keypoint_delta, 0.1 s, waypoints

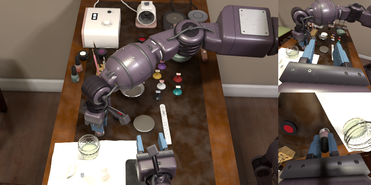R -111 997 770, 0 100 1, -32 1 -95, 20. L 47 832 590, -17 0 99, 99 2 17, 48. Camera 1047, 2 73 68, 100 -2 0

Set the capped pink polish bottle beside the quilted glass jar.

R501501499493500483506500520 L500501500500498501500497500
